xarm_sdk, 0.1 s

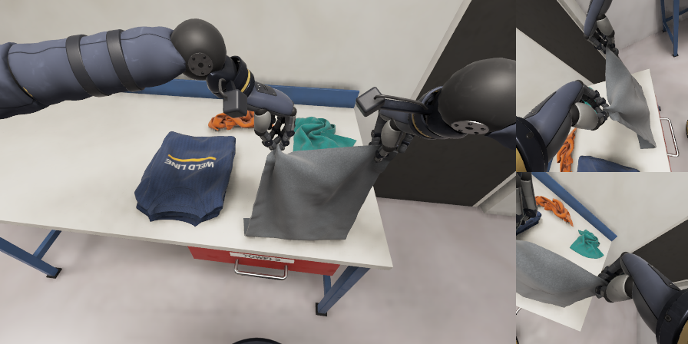R 483 -189 1151, 5 -1 -100, 100 -2 5, 0, tips 12 37 125, 21 51 126, 4 51 126, -13 47 122, -28 49 109. L 487 10 1152, 3 -4 -100, -43 90 -5, 0, tips 16 -43 123, 22 -59 127, 4 -56 125, -12 -50 122, -27 -53 110. Base. Head 6 49. Camera 128 8 1473, 66 7 -75, 10 -100 0
right.set_servo_cartesian([483.2, -189.5, 1151.1, 177.1, 0.4, 88.7])
right.set_gripper_position(0)
right.move_thumb(12.3, 37.4, 124.7)
right.move_index(21.3, 51.0, 125.8)
right.move_middle(4.2, 50.6, 125.8)
right.move_ring(-12.8, 47.3, 121.9)
right.move_little(-27.6, 48.9, 109.1)
left.set_servo_cartesian([487.5, 10.1, 1152.2, -177.0, 0.3, -154.7])
left.set_gripper_position(0)
left.move_thumb(16.3, -43.0, 122.5)
left.move_index(22.3, -59.3, 126.5)
left.move_middle(3.7, -55.7, 125.3)
left.move_ring(-12.3, -50.2, 121.6)
left.move_little(-27.4, -52.5, 109.6)
base.move(0.0, 0.0, 0.0)
head.move(5.7, 48.7)

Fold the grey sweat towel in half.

right.set_servo_cartesian([483.1, -189.5, 1151.2, 177.1, 0.4, 88.7])
right.move_thumb(17.7, 66.0, 112.4)
right.move_index(19.2, 33.6, 117.9)
right.move_middle(4.8, 43.3, 121.9)
right.move_ring(-12.8, 48.1, 121.9)
right.move_little(-27.5, 48.8, 109.1)
left.set_servo_cartesian([487.4, 10.1, 1152.3, -177.0, 0.3, -154.7])
left.move_thumb(17.5, -58.0, 116.2)
left.move_index(19.8, -44.7, 120.7)
left.move_middle(4.4, -50.1, 122.7)
left.move_ring(-12.3, -50.4, 121.6)
left.move_little(-27.3, -52.9, 109.6)
base.move(-0.1, 0.0, 0.0)
head.move(5.6, 48.7)
